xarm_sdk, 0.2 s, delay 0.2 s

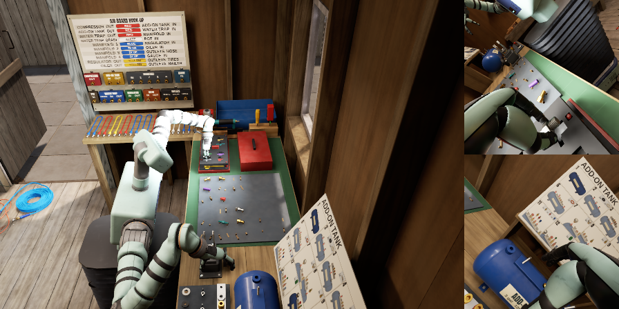R 387 -398 360, 0 0 -100, 100 0 0, 81, tips 13 -10 103, 18 89 104, 3 90 105. L 333 572 84, 0 0 -100, 2 100 0, 6, tips 13 -25 104, 13 -50 105, 6 -37 53. Base. Camera 420 -1111 1359, 3 80 -60, 100 -6 -2
right.set_servo_cartesian([386.6, -397.8, 360.1, -180.0, 0.0, 89.9])
right.set_gripper_position(850)
right.move_thumb(12.7, -10.4, 103.3)
right.move_index(17.8, 89.0, 104.3)
right.move_middle(3.4, 89.7, 105.3)
left.set_servo_cartesian([332.7, 571.8, 84.2, 179.9, -0.1, 178.6])
left.set_gripper_position(60)
left.move_thumb(12.8, -25.1, 104.4)
left.move_index(13.1, -49.7, 105.2)
left.move_middle(5.6, -37.1, 53.2)
base.move(0.0, 0.0, 0.0)

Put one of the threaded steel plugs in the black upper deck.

right.set_servo_cartesian([386.8, -397.8, 360.0, -180.0, -0.1, 90.0])
right.move_thumb(12.6, -10.3, 103.3)
left.set_servo_cartesian([333.4, 573.1, 75.2, 179.9, -0.2, 180.0])
left.set_gripper_position(0)
left.move_thumb(14.4, -39.5, 100.1)
left.move_index(15.0, -37.1, 100.3)
left.move_middle(5.5, -37.0, 53.8)
base.move(0.1, -0.1, 0.0)
